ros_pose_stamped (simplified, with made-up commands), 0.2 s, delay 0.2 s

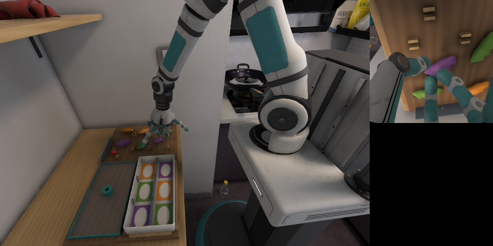R 421 -252 96, 12 -1 -99, 47 -88 7, 15, tips 0 -16 147, 112 -37 129, 9 12 147, -9 13 146, -113 -36 129. Base. Camera 366 363 598, -7 -81 -59, -99 11 -3
pose: {position: {x: 0.4215, y: -0.2516, z: 0.0961}, orientation: {x: 0.967, y: 0.246, z: 0.058, w: 0.022}}
gripper: {position: 0.0149}
thumb: {thumb_x: 0.0000, thumb_y: -0.0156, thumb_z: 0.1470}
index: {index_x: 0.1122, index_y: -0.0367, index_z: 0.1294}
middle: {middle_x: 0.0091, middle_y: 0.0121, middle_z: 0.1468}
ring: {ring_x: -0.0093, ring_y: 0.0125, ring_z: 0.1464}
little: {little_x: -0.1128, little_y: -0.0364, little_z: 0.1290}
base: {forward: 0.0000, left: 0.0000, turn_left: 0.000}

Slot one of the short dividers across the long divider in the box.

pose: {position: {x: 0.4078, y: -0.3500, z: 0.0907}, orientation: {x: 0.995, y: 0.059, z: 0.065, w: 0.046}}
gripper: {position: 0.0151}
index: {index_x: 0.1123, index_y: -0.0368, index_z: 0.1292}
middle: {middle_x: 0.0094, middle_y: 0.0124, middle_z: 0.1470}
ring: {ring_x: -0.0093, ring_y: 0.0118, ring_z: 0.1463}
little: {little_x: -0.1123, little_y: -0.0365, little_z: 0.1295}
